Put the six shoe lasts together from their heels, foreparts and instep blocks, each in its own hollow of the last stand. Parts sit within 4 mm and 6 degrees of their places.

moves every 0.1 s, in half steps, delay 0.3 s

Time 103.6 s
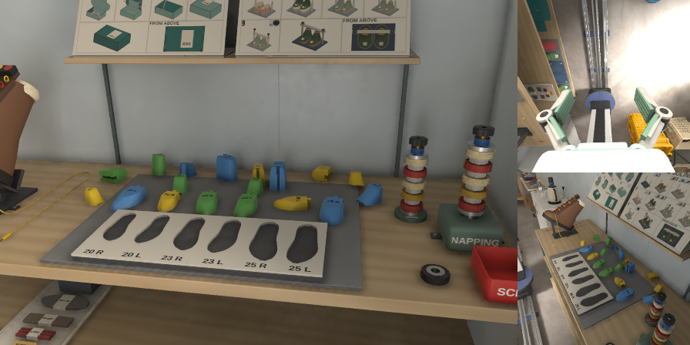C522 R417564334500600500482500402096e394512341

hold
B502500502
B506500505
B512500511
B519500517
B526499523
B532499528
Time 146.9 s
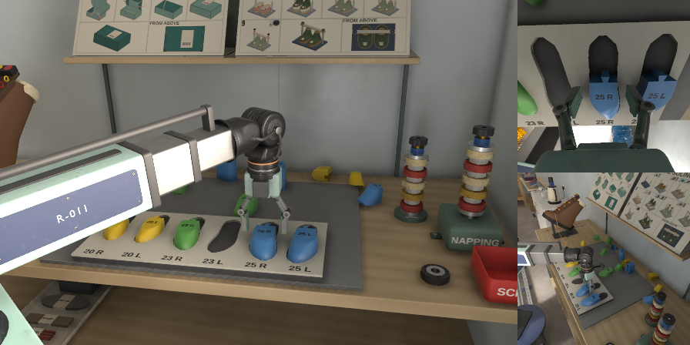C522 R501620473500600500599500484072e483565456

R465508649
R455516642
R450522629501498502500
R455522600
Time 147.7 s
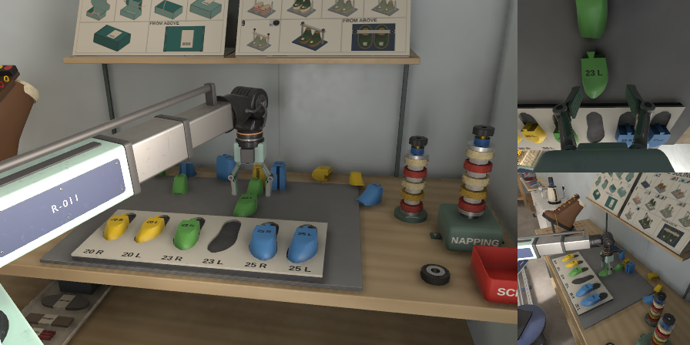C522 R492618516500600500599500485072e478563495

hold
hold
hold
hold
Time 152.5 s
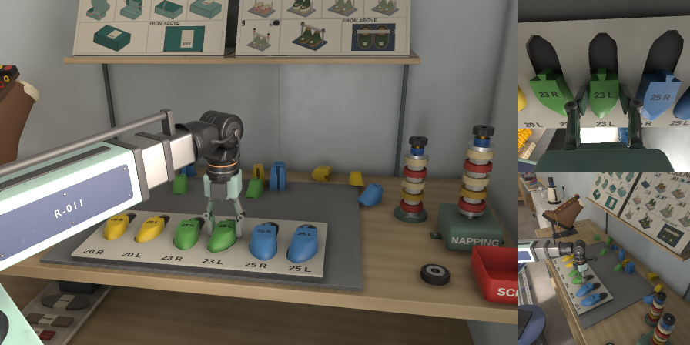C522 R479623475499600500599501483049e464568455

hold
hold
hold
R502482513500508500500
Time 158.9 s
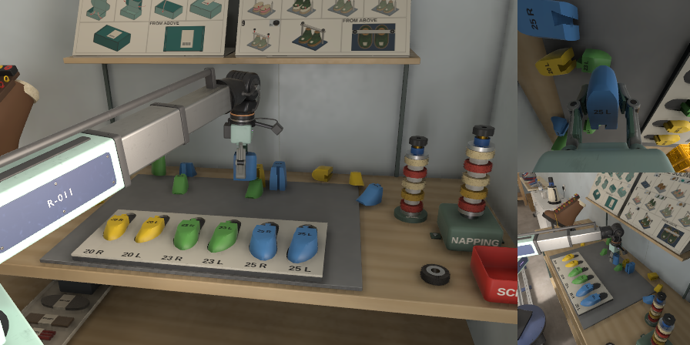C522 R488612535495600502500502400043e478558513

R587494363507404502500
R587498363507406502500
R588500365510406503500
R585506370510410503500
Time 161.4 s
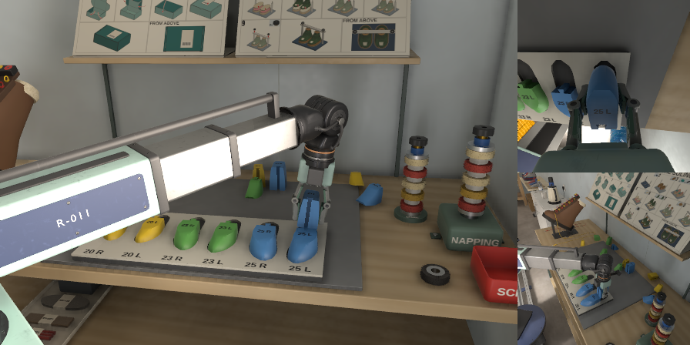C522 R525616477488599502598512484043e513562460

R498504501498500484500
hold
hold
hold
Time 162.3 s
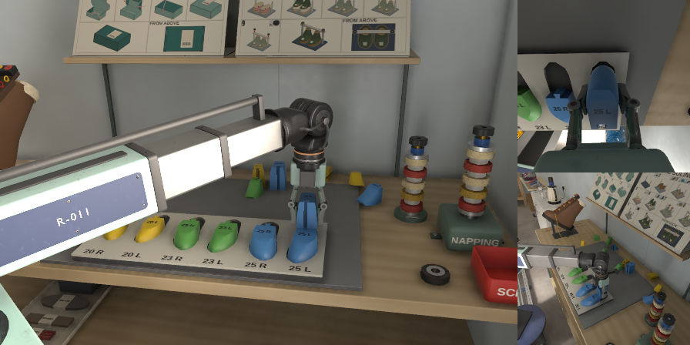C522 R525618477500600500599501484043e506563461

R500516500
R500510500
R500506500
hold
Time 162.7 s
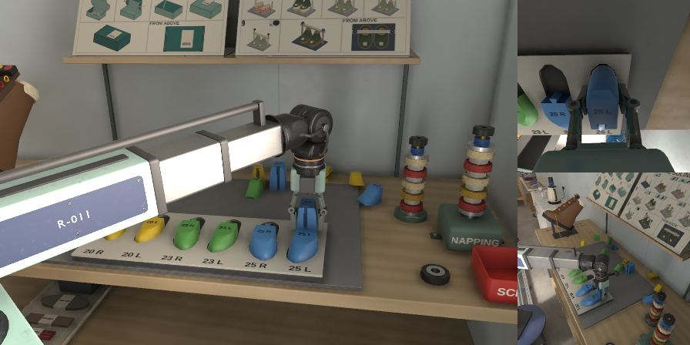C522 R525622477500600500599501484043e506566461

hold
R500502500500500500518
hold
hold
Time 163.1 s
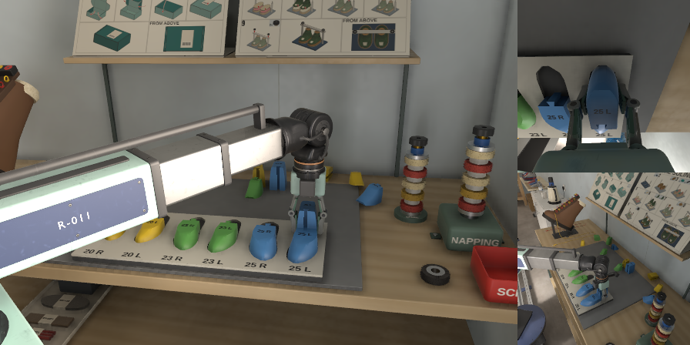C522 R525623477499600501599501484043e506567461

hold
hold
hold
R500484500
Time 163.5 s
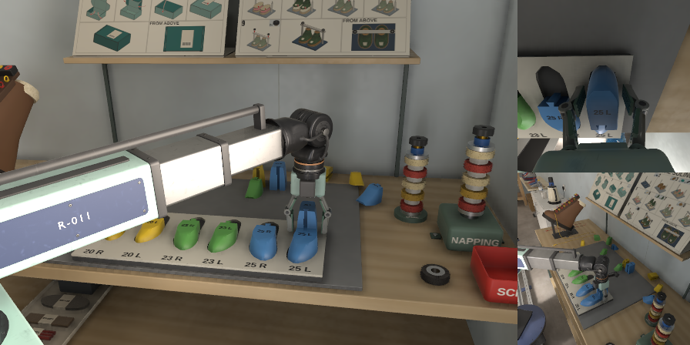C522 R525623477499600501599501484061e506568461

R500466500
R499448498
R499438498
R500434500
R498434501
R488444511
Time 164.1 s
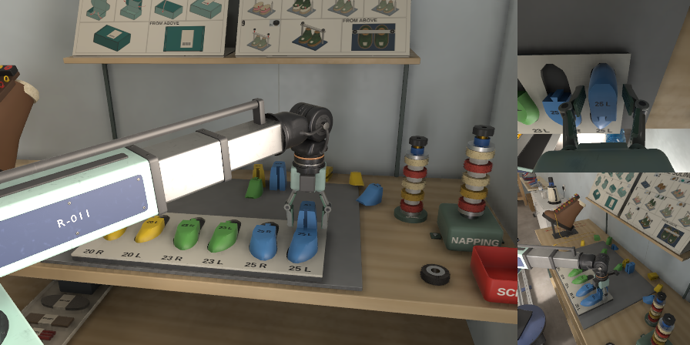C522 R525619477500600501599501484061e506564461

R474454525500496500500
R448468550501492502500
R423480571501488504500
R401490591501486504500
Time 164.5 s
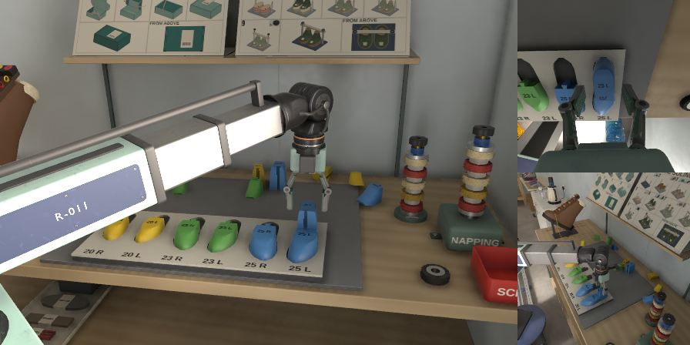C522 R524609477500600501599501484061e505555461

R389498602502484506500
R382504610504482505500
R381510611504480505500
R380514614504480505500
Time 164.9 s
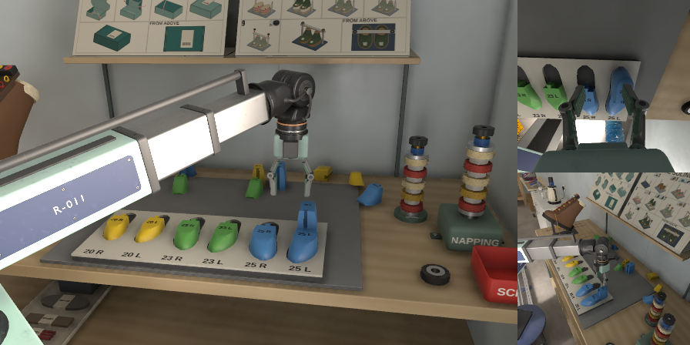C522 R514604487498600501599502490061e497551469

R380516614504482505500
R380518614505482506500
R380518614505482506500
R380518614505482506500
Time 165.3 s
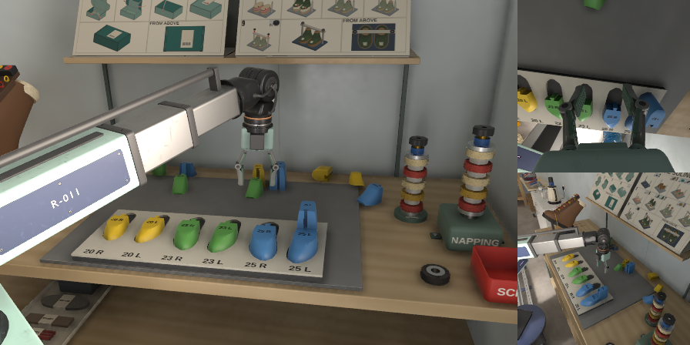C522 R494605504496600502600504500061e482552484

R382518615504482505500
R383518617504482505500
R384518618505480506500
R386514617505480506500
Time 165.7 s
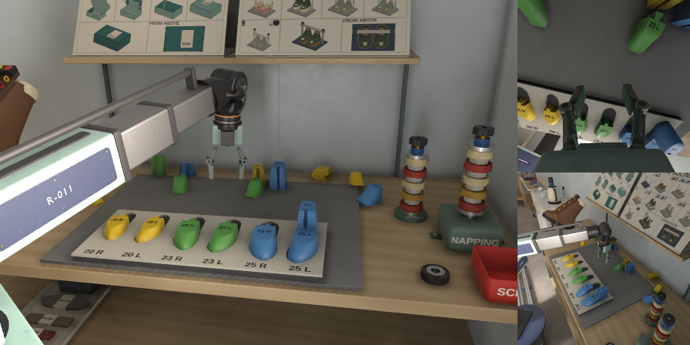C522 R475608523493600503599507511061e467555499

R386512617505482506500
R387508619506482505500
R389506622506482505500
R390502624506482505500
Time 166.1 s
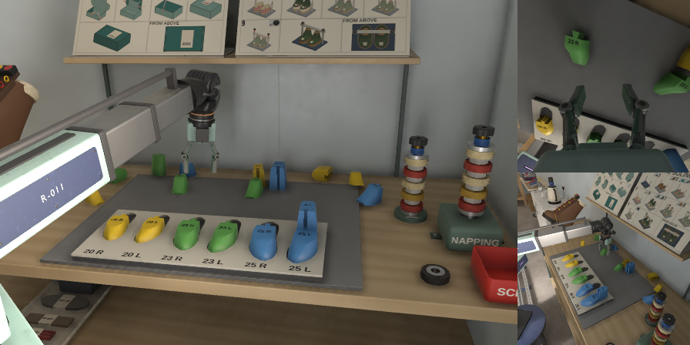C522 R456611541489599504597509521061e452557516

R394500626504482505500
R403500624504482505500
R417498619505484504500
R440496596505488504500
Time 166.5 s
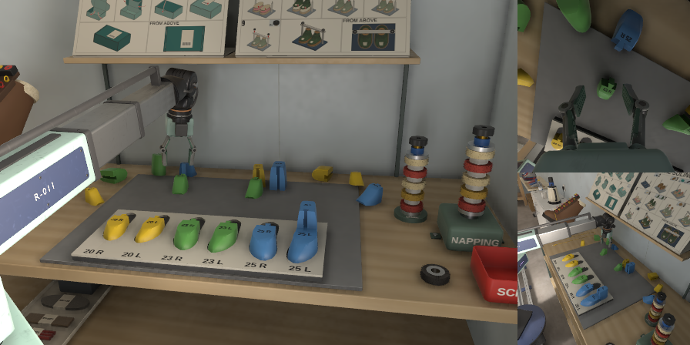C522 R437612561486599506594511531061e439558534

R461496570504492502500
R480496540
R492498519
R498500507501498502500
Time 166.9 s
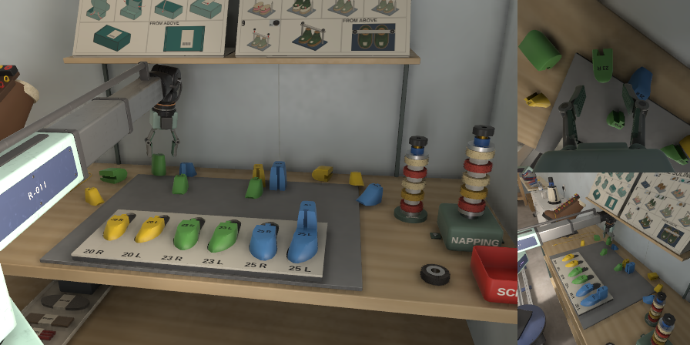C522 R423612580484598506591512540061e428558552

hold
hold
hold
hold
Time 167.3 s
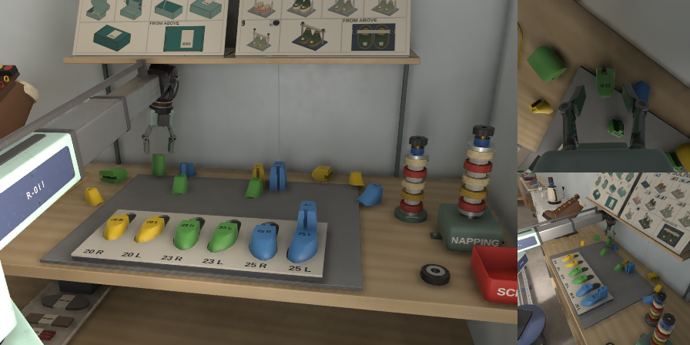C522 R420612585483598507590512542061e426558556

R500514500
R501528502
R498544504
R495552504
R492554503
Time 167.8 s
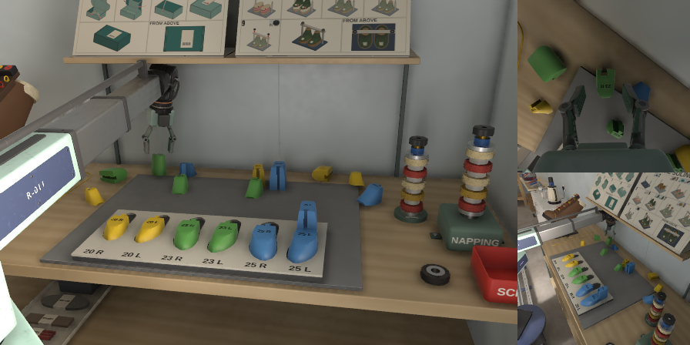C522 R420612585483598507590513543061e426558556

R491554502
R492542503
R494532502500500500466
R496520501
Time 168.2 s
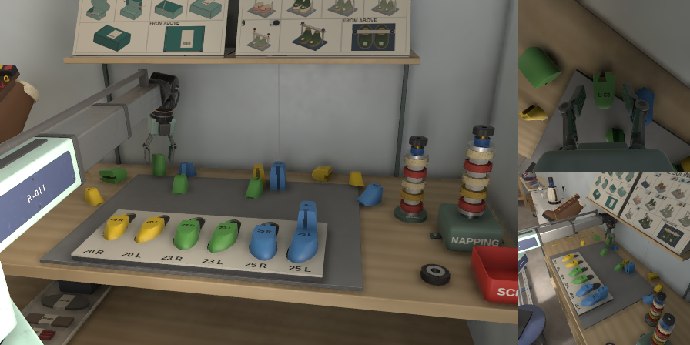C522 R420620585483598507590513543061e425565557

R498512501
hold
hold
hold
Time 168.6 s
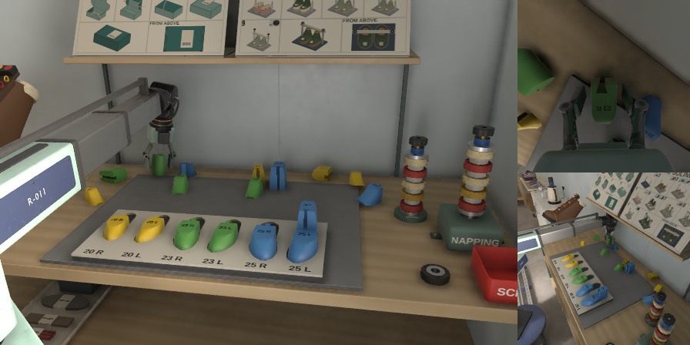C522 R419626586483598507590513543054e425571557

hold
R500494500
R500488500498502501500
R501478492497510502500
R503470480494520502500
R509468458487542500500
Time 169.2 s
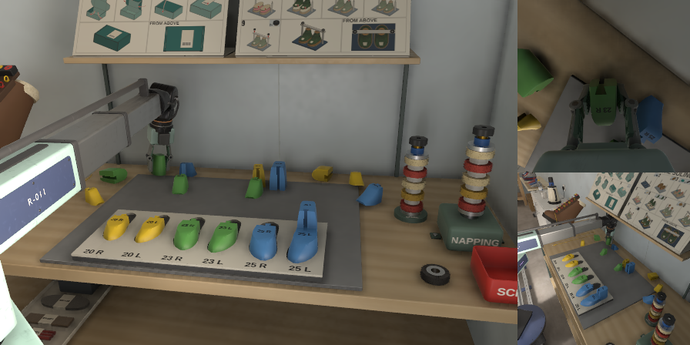C522 R419626586483598507590513542039e424571557

R514468439482562499500
R519470423478580497500
R522472413476590495500
R524474409476596495500
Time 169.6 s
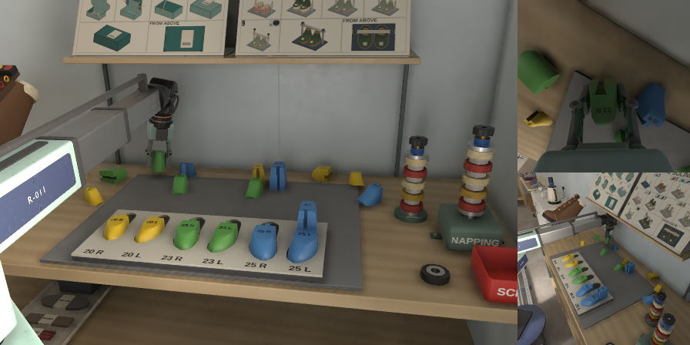C522 R419622582483598505595515529039e425567555

R524476409475598494500
R525480408477600493500
R527482409476600491500
R528484408477600490500
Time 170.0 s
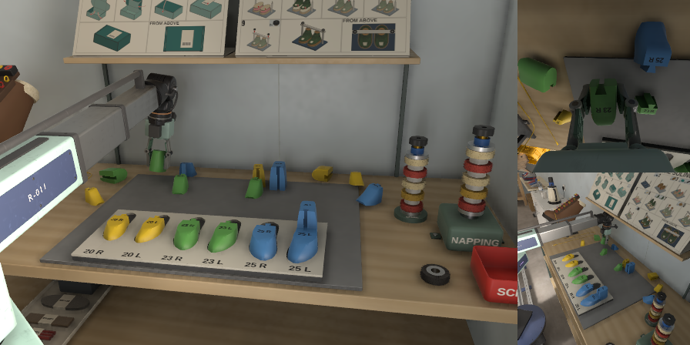C522 R423617568486599501597513478039e426563545

R529486410479600489500
R532488410479600486500
R532490410481600485500
R535492411479600483500
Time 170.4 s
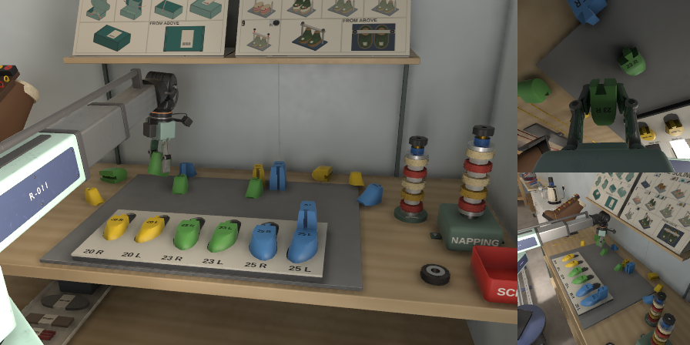C522 R428614553490599494570503429039e428560534

R535494411481598482500
R536496412483598481500
R536496412484598479500
R539496413485600477500
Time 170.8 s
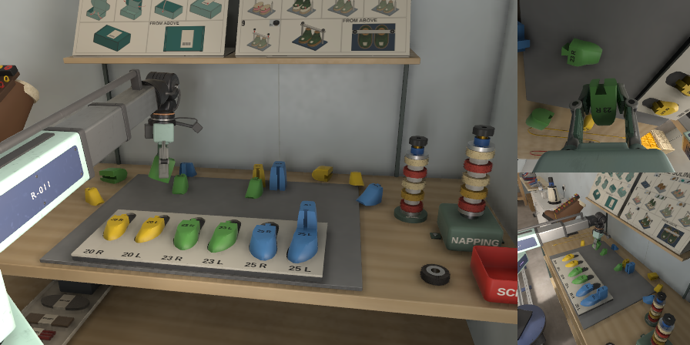C522 R433613539493599488522490403039e431559523

R542496413486600475500
R542498413485598474500
R543500414487598472500
R543500414488598471500
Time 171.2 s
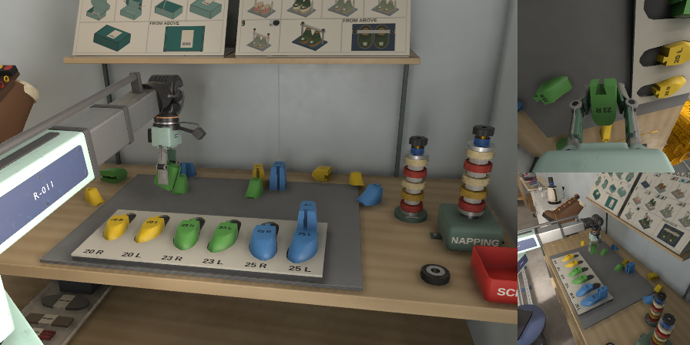C522 R439612525497598482466482408039e434559512

R544500416489598468500
R545500418490596467500
R547502419490596467500
R546504422492592466500
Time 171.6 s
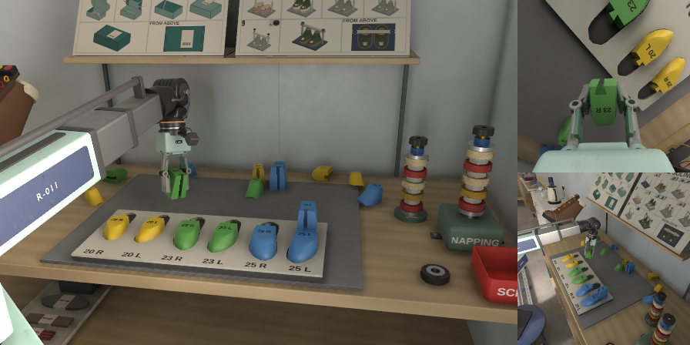C522 R447612511500597476420486441039e438560502

R544506429493584468500
R536508442495566474500
R524508459495548481500
R515506476499528488500
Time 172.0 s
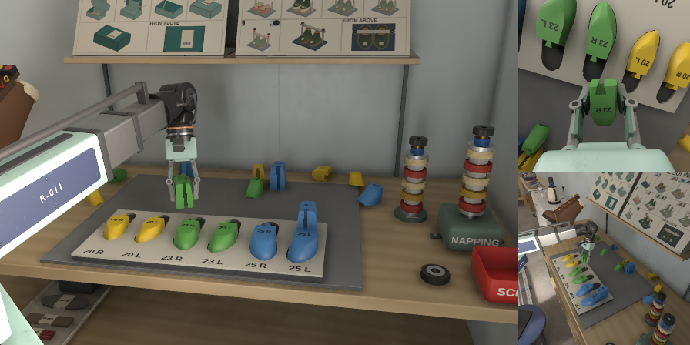C522 R454613498504596471400501490039e442561493

hold
hold
hold
hold
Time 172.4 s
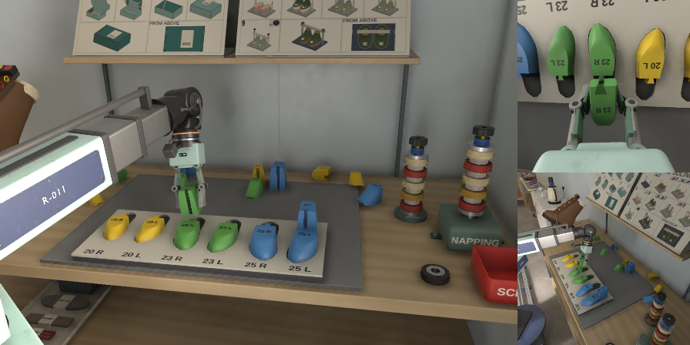C522 R458614492506595468402511517039e445562487

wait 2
R500506500499502498500
R502512499
R502514499499504498500
R500512497500502500500
R502508496
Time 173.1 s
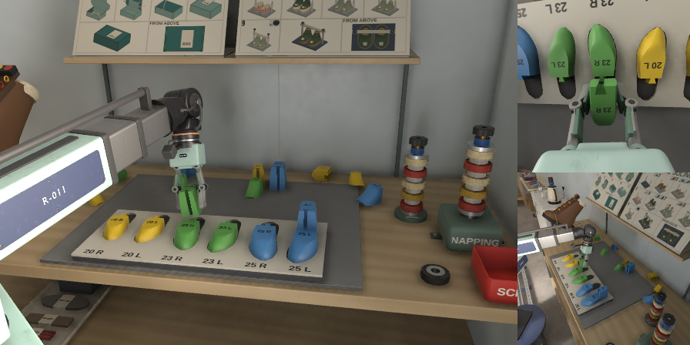C522 R459614491506594468402512518039e445563487

R504506492
R505504494501500504500
R506506495503500510500
R504506499503500518500
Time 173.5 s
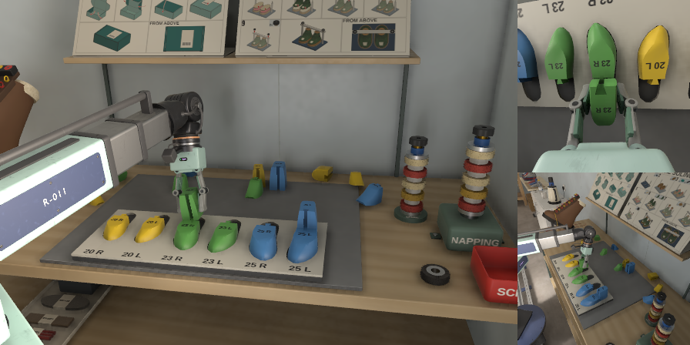C522 R459616491506594467403513519039e445565487

R504506502503500520500
R503504500502500516500
hold
R500500500501500504500
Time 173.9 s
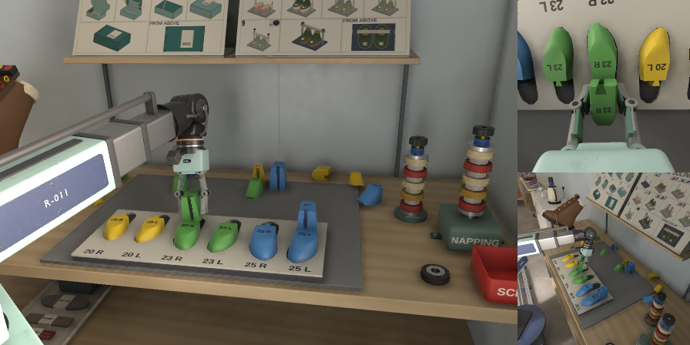C522 R460617490500595469402506519039e448565486

hold
hold
hold
hold
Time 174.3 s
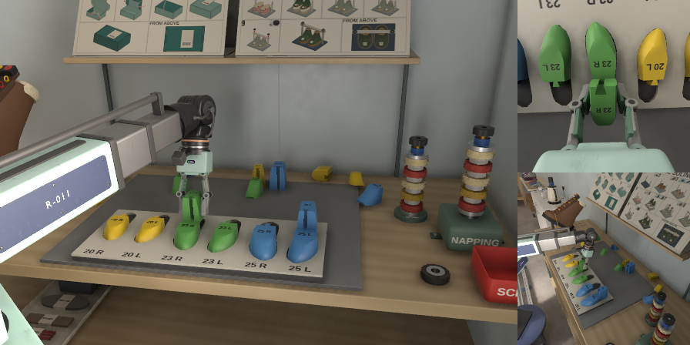C522 R460618490495595469402501519039e452565486

R500514500
R500526500
R500530500
R500522500
R500512500
R500506500
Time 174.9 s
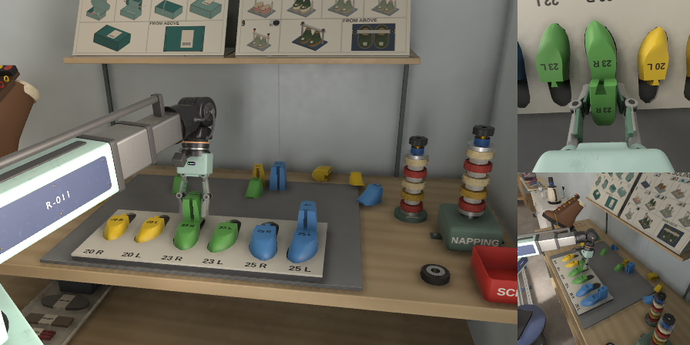C522 R460619490494595469402500519039e452567486

hold
hold
R500502500500500500518
hold
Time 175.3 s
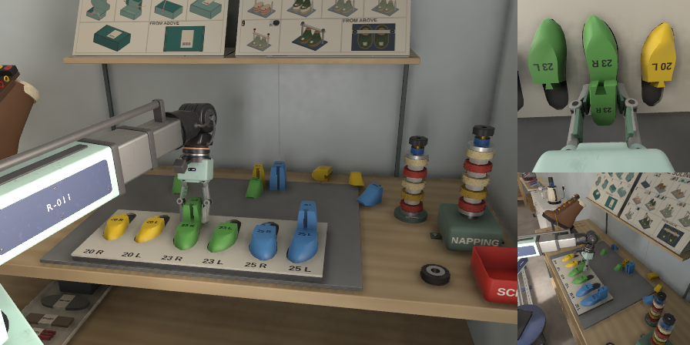C522 R460622490494595469402500519039e452569486

hold
hold
hold
hold
hold
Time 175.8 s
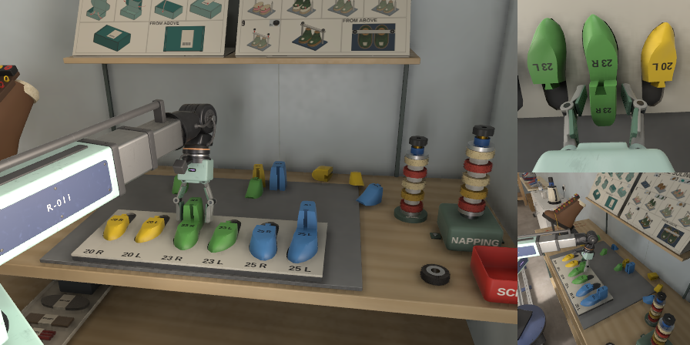C522 R460623490494595469402500519057e452570486

hold
R500480500
R501458502
R502438513501496502500
R506432531502492503500
R512440562504484505500
R516452591506478505514
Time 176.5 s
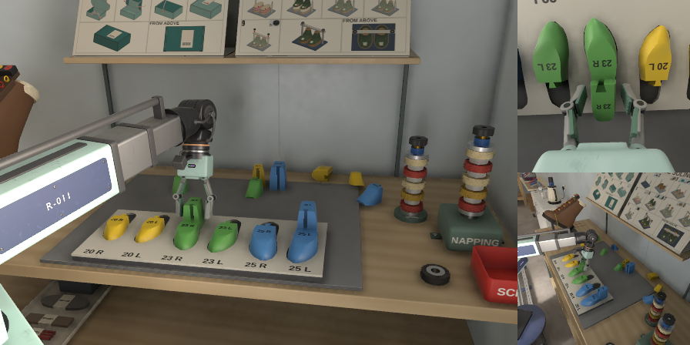C522 R460619491494595469402500519057e452568486

R516474616508472507500
R515490632509470508500
R508504640509468508500
R503512643510466507500
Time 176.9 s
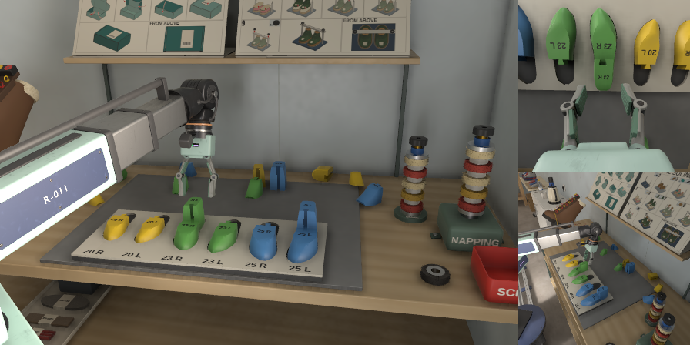C522 R462610501495596471401498510062e454559493

R493516643510466507500
R483518643510466507500
R472516642510466507500
R461516637510464507500
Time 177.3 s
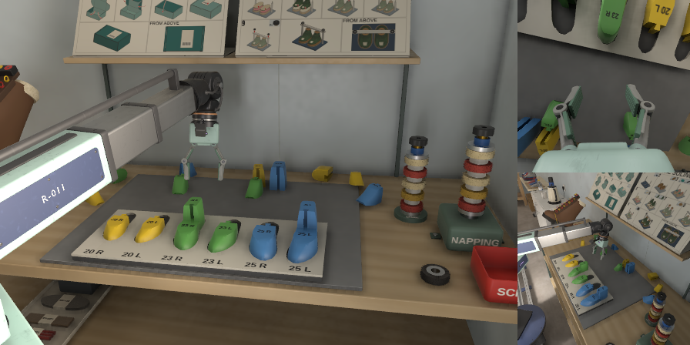C522 R463610523495597475401493492071e456557512

R447512631510464507500
R433510624510464507500
R417508616510466507500
R404506605511466504500
